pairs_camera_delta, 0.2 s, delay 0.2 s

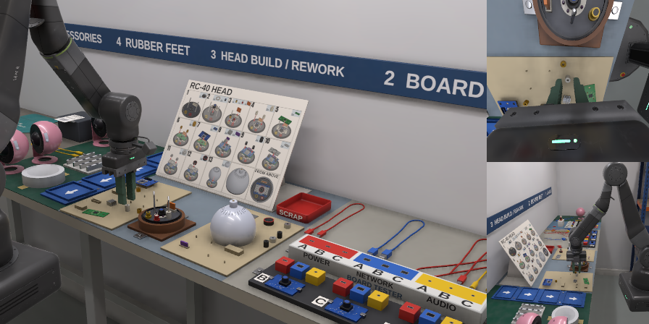R -290 87 1433, -1 95 32, -50 27 -82, 22. Base. Camera 596, 1 -95 -33

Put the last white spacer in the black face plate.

position x=-1 y=+8 z=+2 rotation rx=+0.1 ry=+0.0 rz=+0.1 | base forward=+0 left=+0 turn_left=+0.0
